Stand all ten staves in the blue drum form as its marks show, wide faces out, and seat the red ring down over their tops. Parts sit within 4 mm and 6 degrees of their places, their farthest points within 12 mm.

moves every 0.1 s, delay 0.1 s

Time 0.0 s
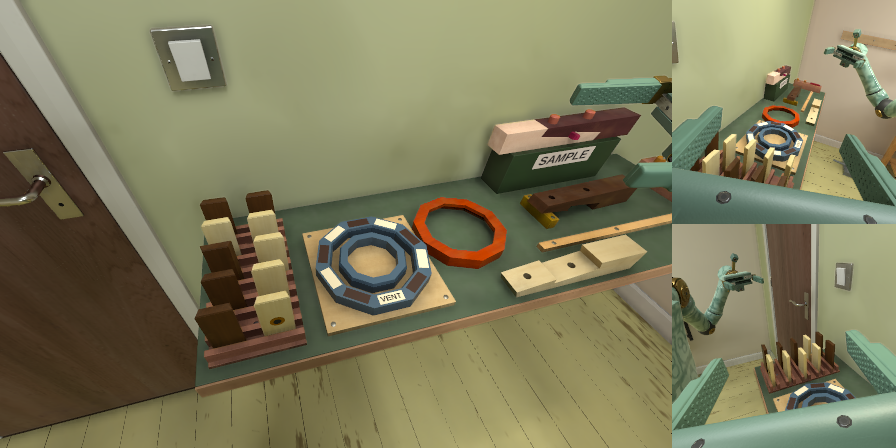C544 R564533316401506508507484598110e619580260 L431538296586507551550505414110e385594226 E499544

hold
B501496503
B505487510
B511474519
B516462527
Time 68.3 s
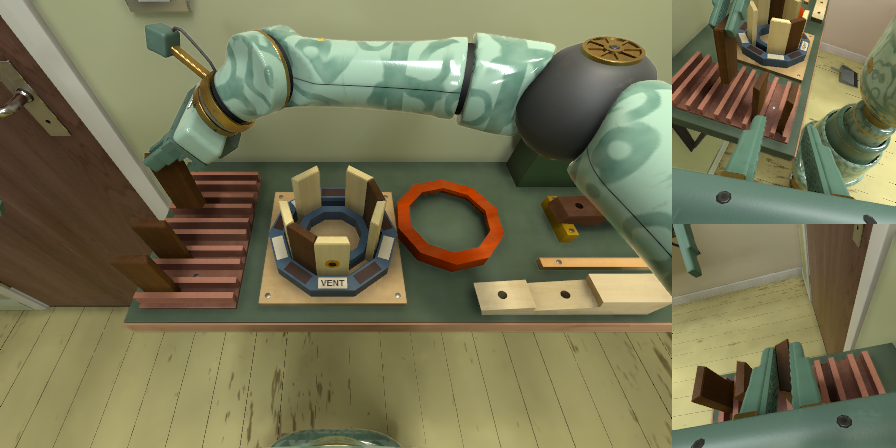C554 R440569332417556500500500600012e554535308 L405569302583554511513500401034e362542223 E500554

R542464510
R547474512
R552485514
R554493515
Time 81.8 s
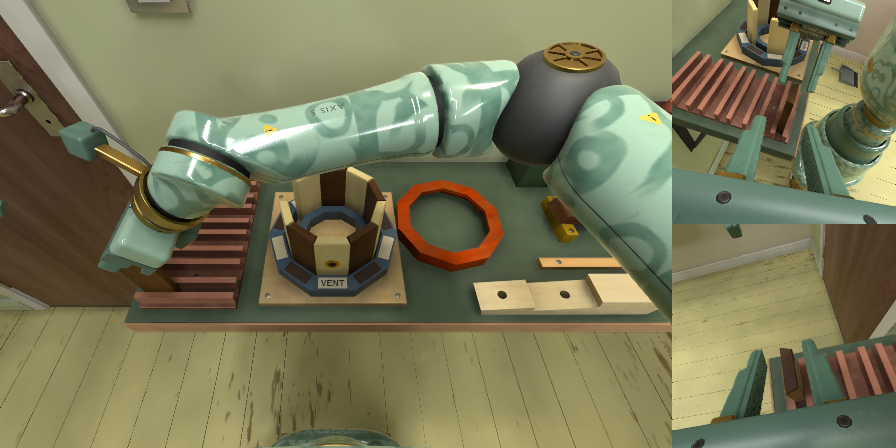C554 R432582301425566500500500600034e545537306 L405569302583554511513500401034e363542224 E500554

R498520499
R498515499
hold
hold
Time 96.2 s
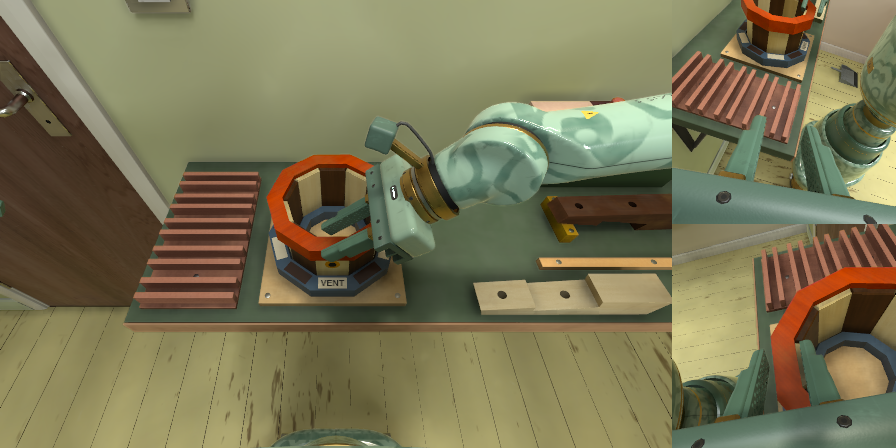C554 R498582304424565499499500600030e608527292 L405569302583554511513500401034e362543224 E500554

R530475501
R539479500
R543483500499500500540
R544485501
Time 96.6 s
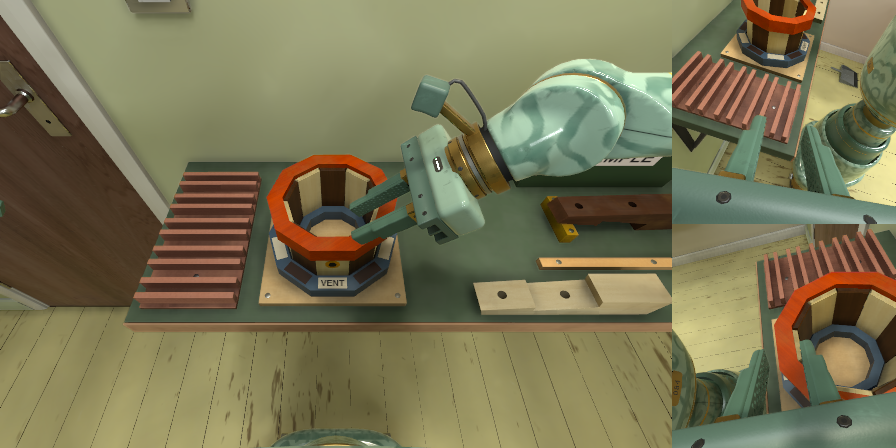C554 R509572304424565499499500600030e619526282 L405569302583554511513500401034e362543224 E500554

R545485501
R544485500500500499500e521501464
R540486500e517500467
R531489501
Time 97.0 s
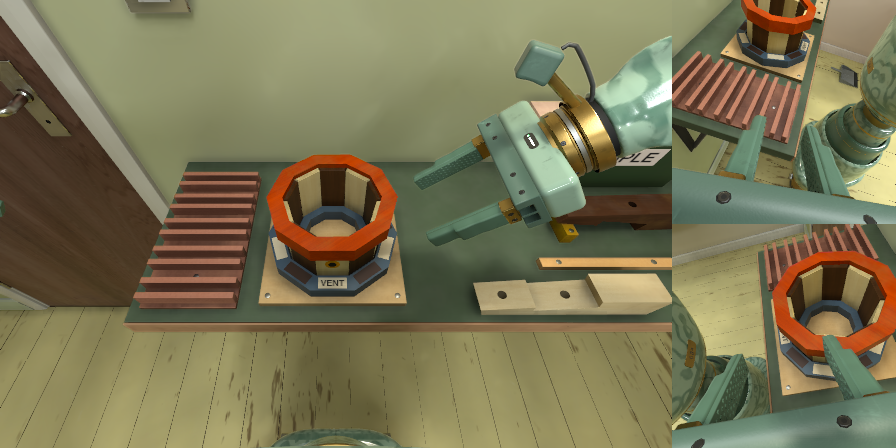C554 R528566305424565499499500600070e630528265 L405569302583554511513500401034e362543224 E500554

R521493501
R511497500
hold
hold
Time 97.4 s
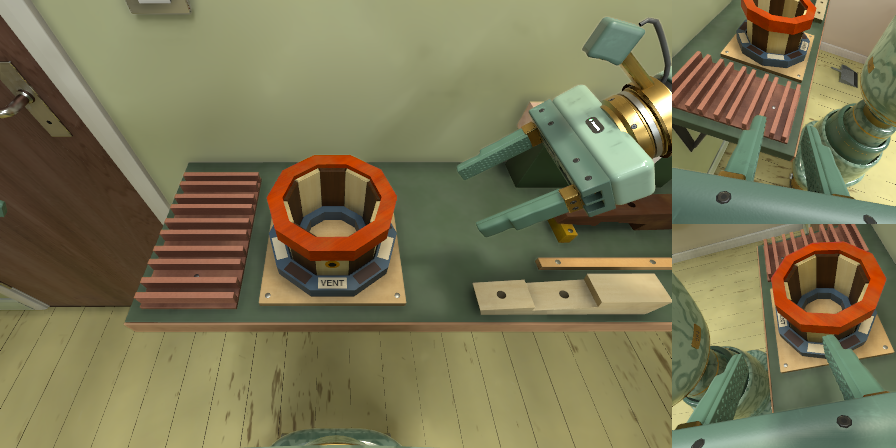C554 R538563305424565499499500600070e634529258 L405569302583554511513500401034e362543224 E500554

hold
hold
hold
hold
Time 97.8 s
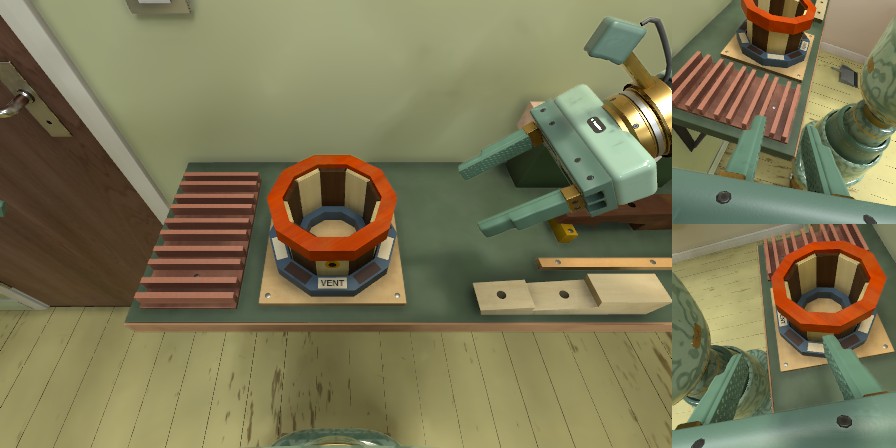C554 R538563305424566499499500600070e634529258 L405569302583554511513500401034e362543224 E500554

hold
hold
hold
hold
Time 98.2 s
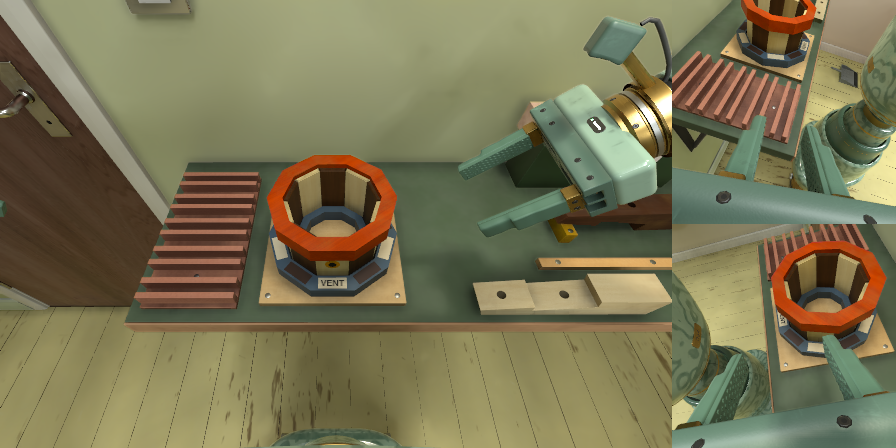C554 R538563305424566499499500600070e634529258 L405569302583554511513500401034e362543224 E500554

done
